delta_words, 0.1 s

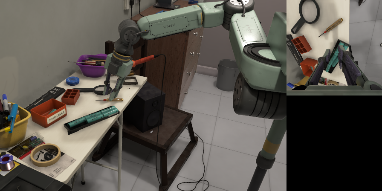R -93 505 877, -26 97 2, 87 24 -43, 23. Camera 586, 3 50 86, 100 -6 0

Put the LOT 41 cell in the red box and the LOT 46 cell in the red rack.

R right 35 down 8 away 10 cw 16 tipleft 2
